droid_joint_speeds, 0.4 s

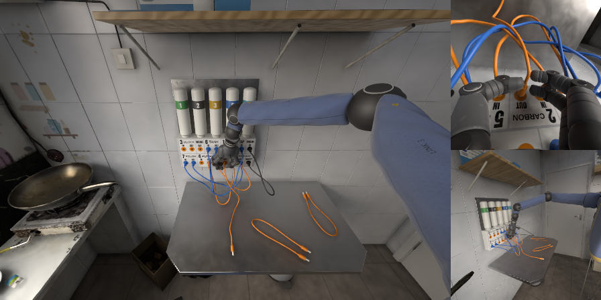R joints 102 12 -109 83 -60 6 60, 896 113 205, 21 20 -96, -25 96 15, 9, tips 0 -15 157, 15 16 160, -15 18 160. Torso joints 713. Base. Head 7 31. Camera 143 6 773, 85 11 -51, 13 -99 0

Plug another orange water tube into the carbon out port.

[0.19, -0.23, -0.28, 0.16, -0.14, -0.27, -0.36, 0.88, 0.000, -0.007, 0.002, 0.000, 0.000, 0.000, 0.000, 0.000, 0.000, 0.001, 0.001, 0.000, -0.002, 0.00, 0.00]
